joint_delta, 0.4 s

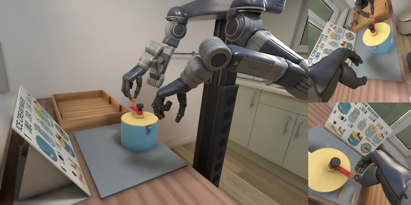R joints 17 20 -59 115 -8 -97 41, 422 -43 206, 1 0 -100, 100 1 1, 9, tips 15 34 124, 24 59 125, 6 56 123, -10 40 67, -21 39 60. L joints 78 60 -85 102 85 -72 -42, 427 248 218, 0 0 -100, -50 87 0, 41, tips 15 -19 124, 23 -75 126, 6 -75 125, -10 -40 66, -21 -39 60. Torso joints 693. Base. Camera 772 688 445, -51 -80 -31, -85 52 5

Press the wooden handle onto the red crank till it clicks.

R513477493479492530493502t500502499i500500501m500506504r500500500l500500500 L495501502495501500500500t501500500i500500500m500500500r500500499l500500500 T499 B500500500
